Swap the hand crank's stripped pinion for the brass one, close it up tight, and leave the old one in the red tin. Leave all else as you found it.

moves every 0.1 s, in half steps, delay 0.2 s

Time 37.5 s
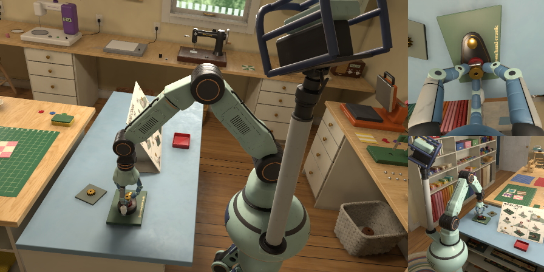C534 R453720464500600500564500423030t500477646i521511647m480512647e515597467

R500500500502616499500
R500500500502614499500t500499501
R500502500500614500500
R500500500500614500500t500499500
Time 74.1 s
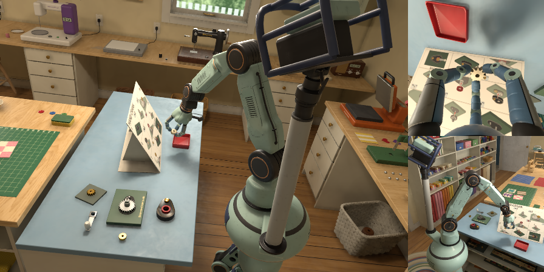C534 R493706568478596518457506410026t500481645i519511646m481511643e543589508

R535558585480512475500i491495496m508496497
R526558564487510480500t500505498i493495497m506497497
R512546534494504489500
R504530512t500504498i495497498m505498498
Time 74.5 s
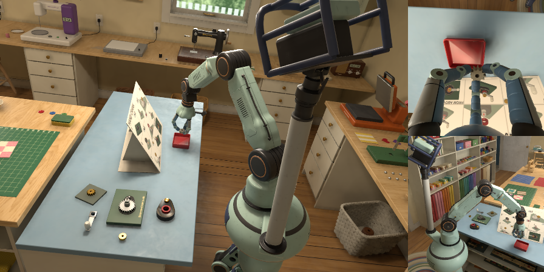C534 R502718587497600501449500414026t500481645i519511646m481511644e538606526

R500514500
hold
hold
hold
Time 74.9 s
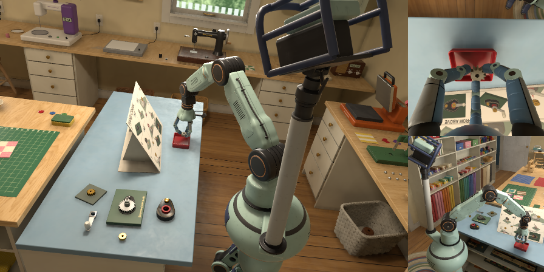C534 R503723590500600500448500415026t500481645i519511646m481511643e537609529

hold
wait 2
R500512497500502500500
R501526494
R501542494500502500500
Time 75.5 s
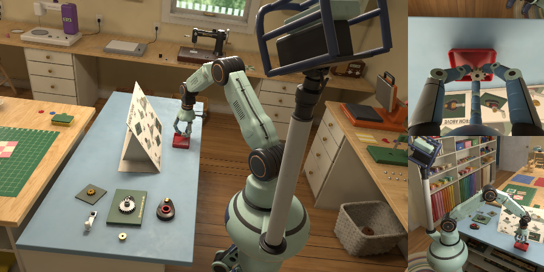C534 R503723590500600500448500415026t500481645i519511646m481511643e537609529

R500552497
R500546497
R500530500
R500516500
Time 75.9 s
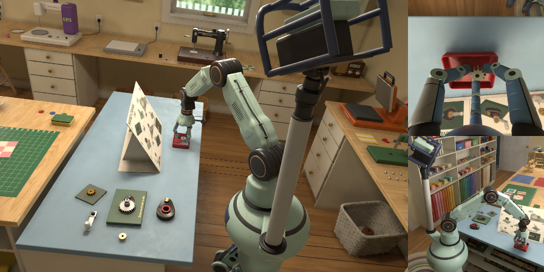C534 R503733589500600500447500415026t500481645i519511646m481511643e535614531

R500508500
hold
hold
Rt500503499i496498498m504498498
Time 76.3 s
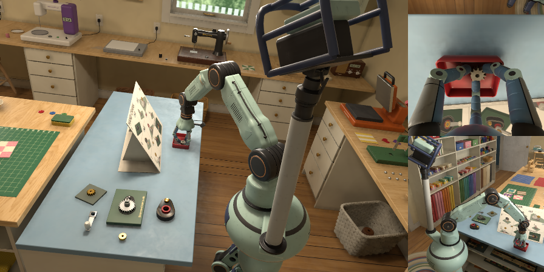C534 R503736589500600500447500415026t500481645i519511646m481511643e535615532

Rt500501500i499499500m501499500
R500492500500498500500t500499500i501500500m499501500
R500484500t500497500i503502500m497502500
R500472500t500496500m497502500
R502466499t500497500
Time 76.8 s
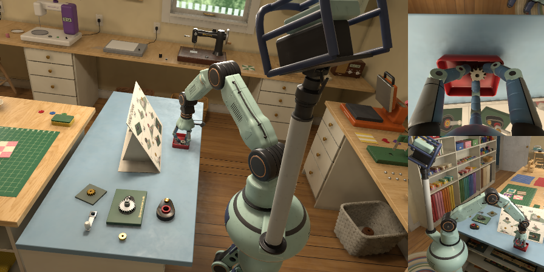C534 R503734589500600500448500415030t500479646i521512646m479512644e535614532

R502462499t500495500i503501500m499501501
R500462500i502501500m499501502
R500478500t500496500m499501502
Rt500498501m499501502
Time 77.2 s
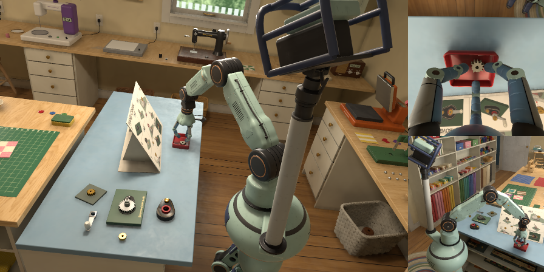C534 R503726589500600500448500415037t500474646i524513646m477513645e537610529

Ri501501500
Rm499500501
R500498500t500493500i506504500m494503500
R500490500t500489500i509505500m491505500
R500482500
R499470496t500495500
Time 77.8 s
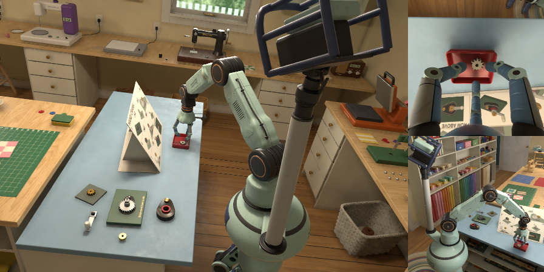C534 R503725589500600500448500415047t500468647i527516646m473515647e537609529

R498460488501500502500
R496454460505498509500
R491452428510496515500
R488454405512494518500
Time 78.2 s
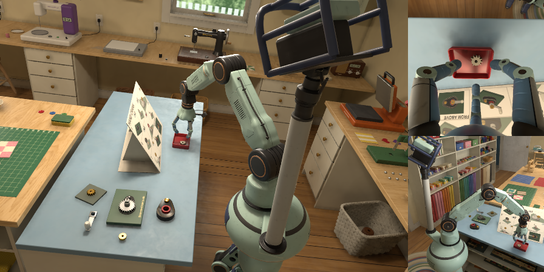C534 R503718587498600501448500415061t500461647i533519646m467519647e539602523

R488458392515494522500
R487462388515494522500
R487462388516494520500
R484464387516492520500
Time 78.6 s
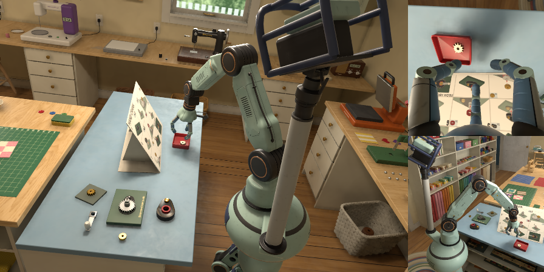C534 R500708566483598512451502413061t500461647i534519646m467519647e546586504

R481464387513492520500
R477468391511494520500
R469472391509492518500
R462476392507492518500
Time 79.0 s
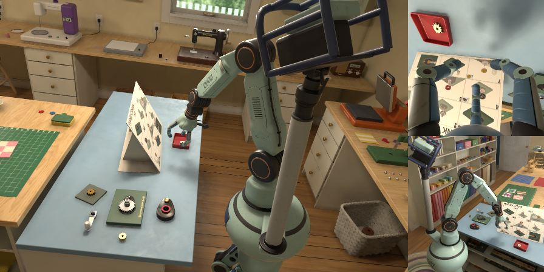C534 R495700541468592522455506411061t500461647i534519646m467519647e555576485

R452480395501492514500
R439488405498490510500
R427496412494488505500
R427500431492492499500
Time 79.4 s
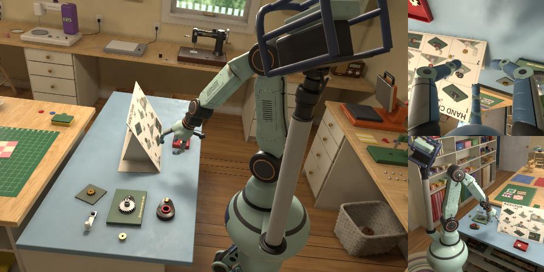C534 R486696519456587524459505409061t500461647i534519646m467519647e559574476

R434504450492494493500e460508501
R432504460495496491500e469518497
R432516457496496488500
R417502454496494488500
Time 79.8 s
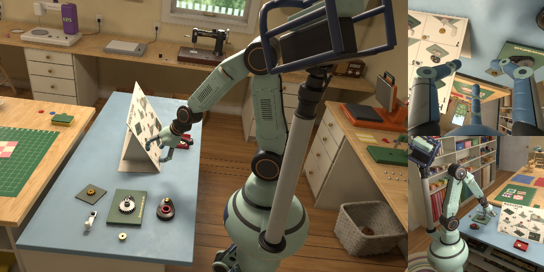C534 R472699506456588516465500406062t500461647i534519646m467519647e550576476

R398528453492492481500
R384540457491492476500
R388540459493494475500
R395538461493494475500
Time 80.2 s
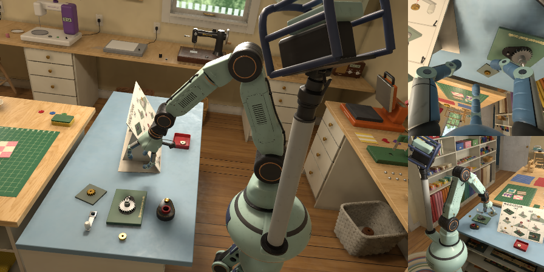C534 R453702496466594511469501405062t500461647i534519646m467519647e532584476

R393538463492494473500
R388540466492494473500
R393546468491494476500
R411556472492494481500
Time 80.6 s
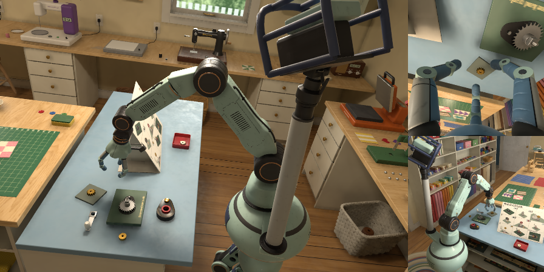C534 R430710488487599505474501403062t500461647i534519646m467519647e508605476

R437558479494494487500
R467546491
R489526499
R498510501
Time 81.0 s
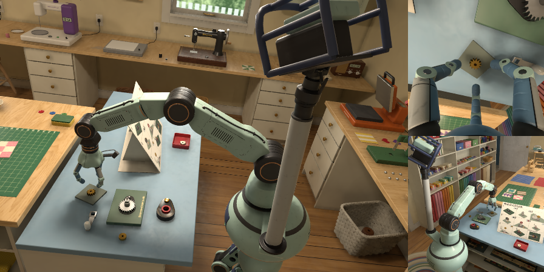C534 R414722482501600500478500402062t500461647i534519646m467519647e494629475

hold
hold
hold
hold
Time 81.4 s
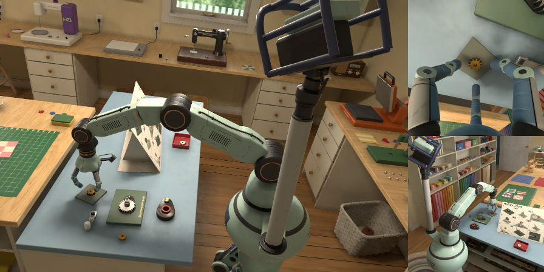C534 R413725482500600500478500402062t500461647i534519646m467519647e494630475

hold
hold
R498506501502510499500t500505500i496498500m504498500
R498516501502522499500
R497534500500526500500t500505500m504498500
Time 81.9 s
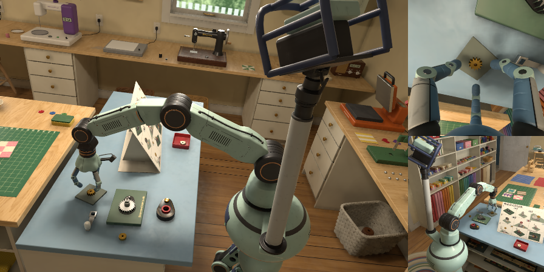C534 R413725483500600500475500403060t500462647i533519646m467519647e493630475

R496544501500524500500t500505500i496498500m504497500
R497540503500514500500t500505500m504497500
R498528501t500505500i496498500m504498500
R500516500t500505500i497498500m504498500
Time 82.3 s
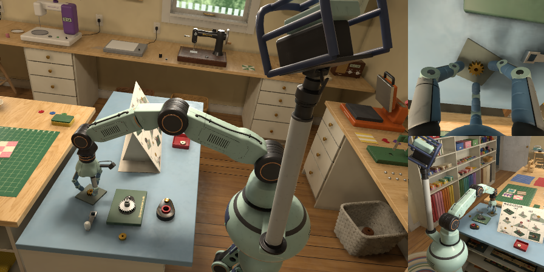C534 R413733483500600500460500408048t500469647i528516646m472516647e492635475

R500508500t500505500i497498500m504498500
Rt500505500i497498500m504498500
Rt500505500i497498500m504498500
Rt500505500i497498500m504498500
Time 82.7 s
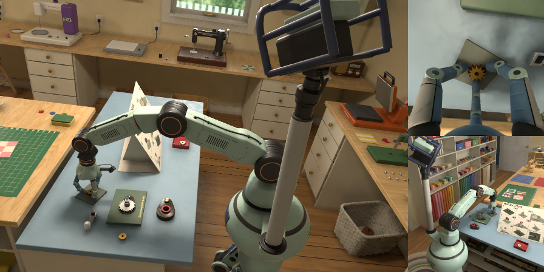C534 R413735483500600500460500408038t500475647i525514646m477513647e491637475

Rt500505500i497498500m504497500
Rt500499500i497498500m504497500
Rt500503499i497498499m504498499
Rt500508496i491495496m509495495
Rt500513494i486492493m514492492
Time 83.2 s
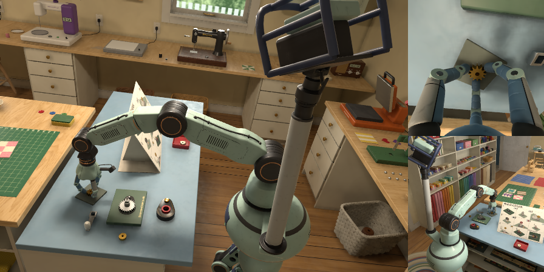C534 R412735483500600500460500408032t500478647i523513647m479512647e491637475

Ri485492493m515492492
Rm513494494
Rt500510496
hold
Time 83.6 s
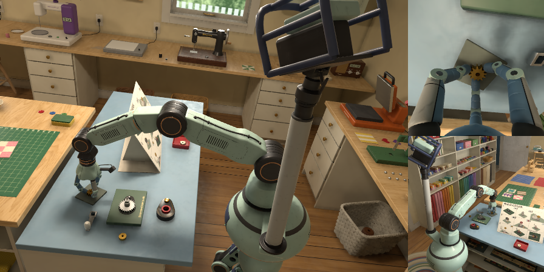C534 R413735483500600500460500408028t500480646i522512646m481510645e491637476

hold
R502492499
R502484499
R500472500
R500462500
R509444498500498500500
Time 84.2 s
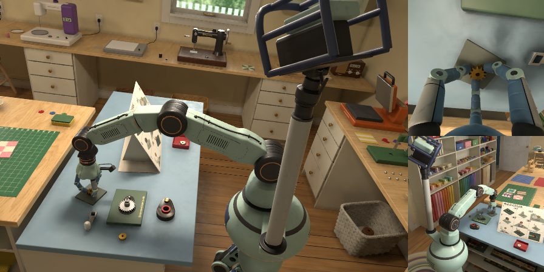C534 R413733483500600500460500408028t500480646i522512646m481510645e492634475

R525430496500494500500i485491493m514495494
R558438492500484500500
R590456487500474497500
R608476485500470497500
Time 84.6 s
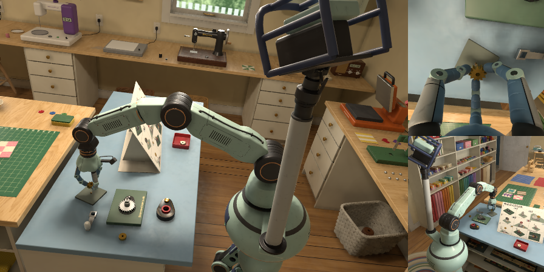C534 R416721482499600500463500407028t500481646i522512646m482510645e498621475

R613492484499468498500
R608498485499468498500
R597500487500472497500
R571500489500480497500
